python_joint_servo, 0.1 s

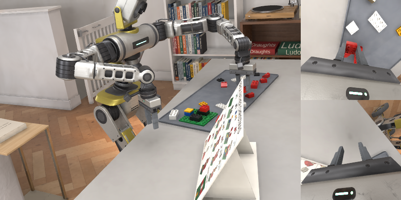R joints 113 66 -124 120 -89 74 -16, 371 -285 82, 0 0 -100, -92 40 0, 46. L joints 95 33 -105 76 97 -79 -42, 536 193 81, 0 0 -100, -99 -11 0, 30. Torso joints 352. Base. Camera 1234 -1235 717, -62 69 -38, 77 62 -13
right.servo_j([1.965, 1.152, -2.160, 2.090, -1.548, 1.298, -0.271])
right.gripper.move(0.046)
left.servo_j([1.653, 0.570, -1.831, 1.319, 1.693, -1.376, -0.737])
left.gripper.move(0.030)
torso.move(0.352)
base.move(0.000, 0.000, 0.000)

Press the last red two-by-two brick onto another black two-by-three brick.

right.servo_j([1.968, 1.153, -2.158, 2.091, -1.545, 1.301, -0.272])
left.servo_j([1.688, 0.493, -1.832, 1.383, 1.715, -1.393, -0.620])
left.gripper.move(0.000)
torso.move(0.351)
